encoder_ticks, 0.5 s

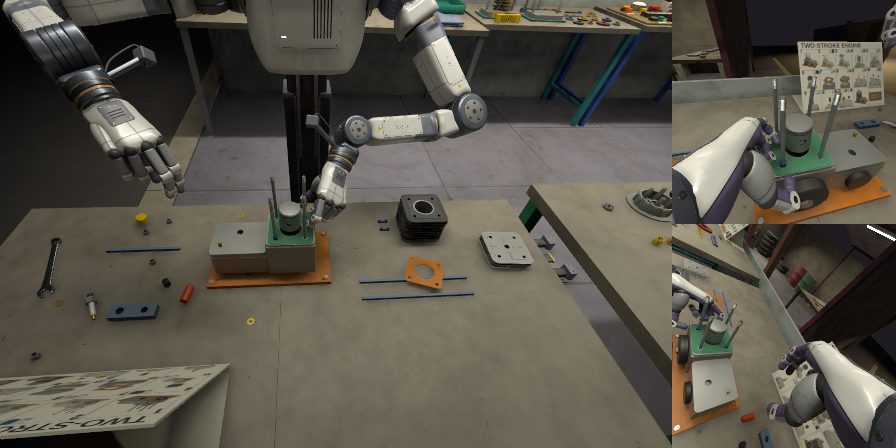R joints 72 72 -72 110 92 -46 -10, 544 -257 272, 12 12 -99, 70 69 17, 51, tips 15 13 125, 24 80 126, 6 80 126, -10 40 66, -21 40 60. L joints 35 34 -72 117 -1 -55 103, 480 -25 116, 16 -61 -78, -99 -10 -13, 32, tips 16 -15 108, 16 -80 109, 6 -43 74, -10 -40 66, -21 -39 59. Torso joints 729. Base. Camera 992 -19 626, -69 10 -72, 9 99 5
2862,2862,1226,3299,3094,1528,1933,51,15,13,125,24,80,126,6,80,126,-10,40,66,-21,40,60,2448,2434,1225,3381,2037,1417,3223,32,16,-15,108,16,-80,109,6,-43,74,-10,-40,66,-21,-39,59,729,0,0,2048

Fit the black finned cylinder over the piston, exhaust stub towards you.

2862,2862,1226,3301,3092,1527,1935,52,15,13,125,24,80,126,6,80,125,-10,40,66,-22,40,59,2443,2459,1232,3391,2042,1432,3222,32,16,-15,108,16,-79,109,6,-43,74,-10,-40,67,-21,-39,59,729,0,0,2048
